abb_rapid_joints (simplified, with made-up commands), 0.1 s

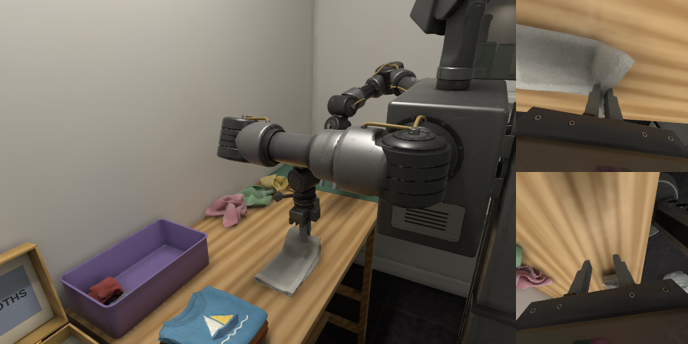R joints 103 57 -119 125 -53 4 66, 414 -277 152, 0 34 -94, -100 1 1, 39. L joints 89 -5 -112 104 -66 -7 15, 387 -35 73, 0 -7 -100, -5 -100 7, 10. Torso joints 757. Base. Camera -9 794 662, 52 -77 -37, -83 -55 -4
T_ROB_R: MoveAbsJ [102.8,56.7,-118.8,125.2,-53.3,3.8,66.4], v10, fine, tool0;
T_ROB_R: g_MoveTo 39.1;
T_ROB_L: MoveAbsJ [88.7,-5.5,-111.5,103.6,-65.7,-7.3,15.0], v10, fine, tool0;
T_ROB_L: g_MoveTo 10.1;
Set_torso [756.8];
Set_base [0.0,0.0,0.0];

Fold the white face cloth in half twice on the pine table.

T_ROB_L: MoveAbsJ [88.8,-5.4,-111.5,103.8,-65.8,-7.4,15.1], v10, fine, tool0;
T_ROB_L: g_MoveTo 8.3;
Set_base [-0.1,0.0,0.0];
